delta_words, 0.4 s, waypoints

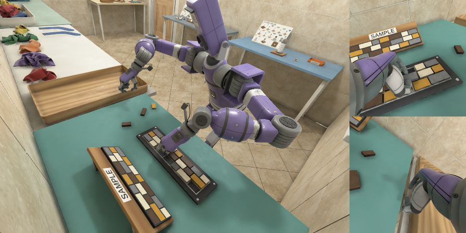R -210 552 844, 0 100 0, -83 0 -55, 15, tips 17 26 106, 17 68 107, 7 44 74, -10 40 66. L 19 575 479, -17 92 34, 74 -10 66, 9, tips 17 -30 107, 18 -62 108, 7 -45 66, -10 -41 59. Base. Camera 605, 7 64 76, 99 -10 0

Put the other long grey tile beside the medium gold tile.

R right 0 tipaway 0 open 1t500500500i500500500m500500499r500500499 L left 1 down 10 away 1 tipaway 0 close 4t500499499i501504498m500500499r500500499 B500500500
